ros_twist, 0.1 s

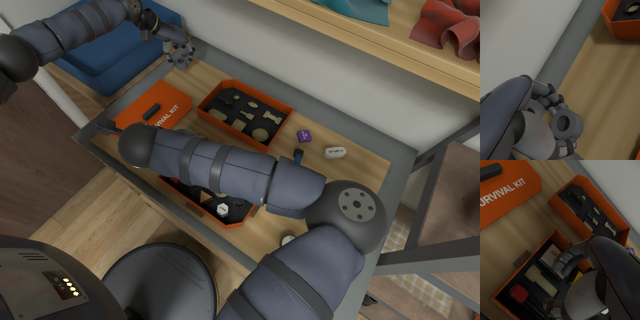R 411 42 103, -13 -4 -99, 98 18 -13, 40, tips 15 19 125, 24 73 125, 7 74 125, -10 40 64, -22 40 57. L 725 328 51, 0 0 -100, -83 55 0, 35, tips 15 -21 124, 24 -71 125, 6 -70 125, -10 -40 63, -21 -40 57. Base. Camera 254 -207 642, 40 22 -89, 56 -83 4

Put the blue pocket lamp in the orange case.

right_twist: {linear: {x: 0.084, y: -0.097, z: 0.003}, angular: {x: 0.01, y: -0.05, z: 0.73}}
right_gripper: {position: 0.039}
right_thumb: {thumb_x: 0.000, thumb_y: 0.000, thumb_z: 0.000}
right_index: {index_x: 0.000, index_y: 0.000, index_z: 0.000}
right_middle: {middle_x: 0.000, middle_y: 0.000, middle_z: 0.000}
right_ring: {ring_x: 0.000, ring_y: 0.000, ring_z: 0.000}
right_little: {little_x: 0.000, little_y: 0.000, little_z: 0.000}
left_twist: {linear: {x: -0.058, y: -0.080, z: 0.172}, angular: {x: 0.00, y: -0.01, z: -0.35}}
left_gripper: {position: 0.020}
left_thumb: {thumb_x: 0.000, thumb_y: 0.000, thumb_z: 0.000}
left_index: {index_x: 0.000, index_y: 0.000, index_z: 0.000}
left_middle: {middle_x: 0.000, middle_y: 0.000, middle_z: 0.000}
left_ring: {ring_x: 0.000, ring_y: 0.000, ring_z: 0.000}
left_little: {little_x: 0.000, little_y: 0.000, little_z: 0.000}
cmd_vel: {linear: {x: 0.000, y: 0.000}, angular: {z: 0.00}}
